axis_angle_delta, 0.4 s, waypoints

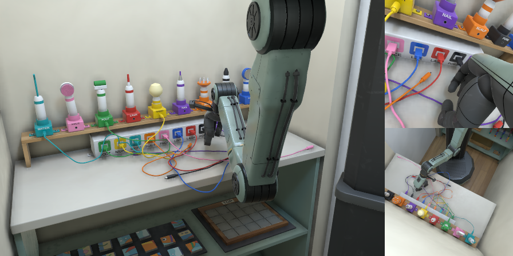R 472 -382 35, 15 9 -98, 49 -87 -1, 9, tips 22 36 129, 24 74 130, 7 52 89, -13 49 79. Base. Camera -127 633 533, 51 -79 -35, -84 -54 -2

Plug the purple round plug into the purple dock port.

position: 0.1 0.3 -3.7; rotation: -0.48 -0.67 -0.57 0.6; gripper: 0.7; thumb: 0.0 0.2 0.0; index: 0.0 0.1 0.0; middle: 0.1 0.0 0.0; ring: 0.0 0.0 0.1
base: 0.0 0.0 0.0
